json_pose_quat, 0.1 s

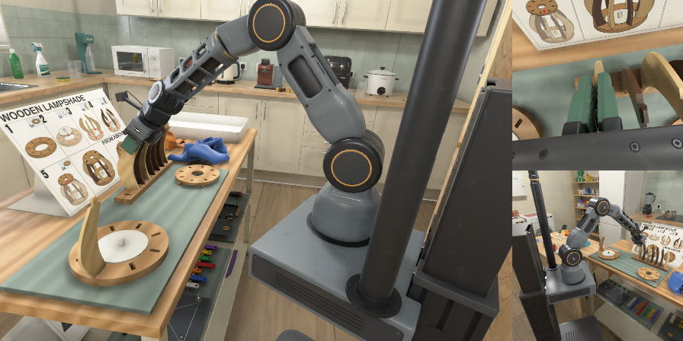R 639 151 166, 56 30 -77, 47 -88 0, 6. Base. Camera -100 600 466, 51 -76 -41, -81 -58 6
{"arm": {"position": [0.639, 0.151, 0.166], "rotation": [0.081, -0.914, -0.227, -0.327], "gripper": 0.006}, "base": [0.000, 0.000, 0.000]}

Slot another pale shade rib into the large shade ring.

{"arm": {"position": [0.639, 0.152, 0.187], "rotation": [0.084, -0.913, -0.229, -0.328], "gripper": 0.000}}
